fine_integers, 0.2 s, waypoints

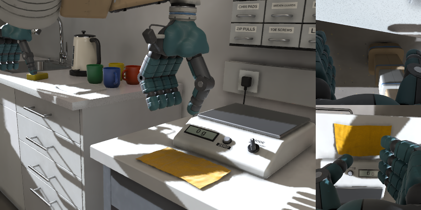R 518 -597 1013, 0 1 -100, 16 99 1, 55, tips 0 -47 181, 43 34 184, 14 34 184, -14 34 184, -43 34 184. L 653 241 1002, 0 0 -100, 0 -100 0, 156, tips 0 97 180, 43 -93 183, 14 -93 183, -14 -93 183, -43 -93 183. Camera -77 -928 1172, 81 53 -24, 55 -84 3
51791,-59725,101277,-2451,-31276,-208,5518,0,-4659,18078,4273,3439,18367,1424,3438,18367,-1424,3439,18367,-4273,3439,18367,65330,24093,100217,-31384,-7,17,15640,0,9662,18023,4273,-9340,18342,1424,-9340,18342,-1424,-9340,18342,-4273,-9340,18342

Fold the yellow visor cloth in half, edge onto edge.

53613,-61016,100622,-2721,-31334,1,4980,0,-4559,18078,4273,3251,18371,1424,3251,18371,-1424,3251,18371,-4273,3251,18371,65333,24124,100227,-31407,-7,14,15640,0,9662,18023,4273,-9340,18342,1424,-9340,18342,-1425,-9340,18342,-4273,-9340,18342
